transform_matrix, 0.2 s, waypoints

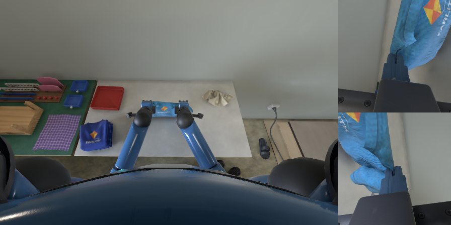R 524 -74 258, 77 -2 -64, 64 -1 77, 2. L 526 119 257, 77 -1 -63, -63 0 -77, 2. Base. Camera 95 0 964, 47 0 -88, 1 -100 0
right matrix: 0.017 0.637 0.771 0.524 1.000 -0.006 -0.017 -0.074 -0.007 0.771 -0.637 0.258; gripper: 0.002
left matrix: -0.005 -0.634 0.773 0.526 -1.000 0.000 -0.006 0.119 0.004 -0.773 -0.634 0.257; gripper: 0.002
base: 0.000 0.000 0.000

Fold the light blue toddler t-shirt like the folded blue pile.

right matrix: 0.017 0.626 0.780 0.501 1.000 -0.006 -0.017 -0.074 -0.006 0.780 -0.626 0.235; gripper: 0.000
left matrix: -0.006 -0.626 0.779 0.503 -1.000 0.001 -0.007 0.120 0.003 -0.779 -0.626 0.234; gripper: 0.000
base: 0.000 0.001 0.000
